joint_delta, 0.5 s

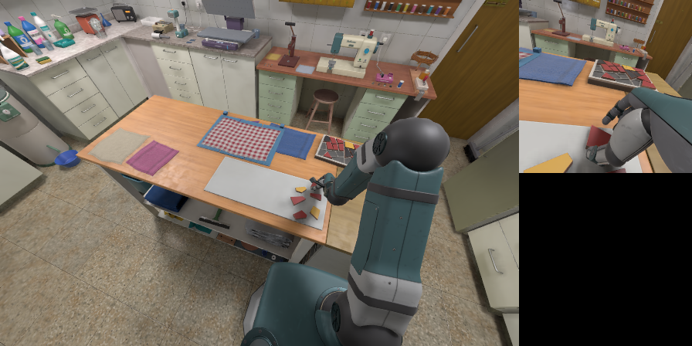R joints -8 40 129 -35 40, 561 102 35, 21 42 -88, 92 -39 3, 27, tips 15 18 125, 15 76 126, 7 43 74. Torso joints 709. Base. Head 19 53. Camera 9 197 772, 57 20 -80, 33 -94 0

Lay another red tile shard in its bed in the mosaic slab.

R499519497485501476t500506499i501492499m500500500 B500500500
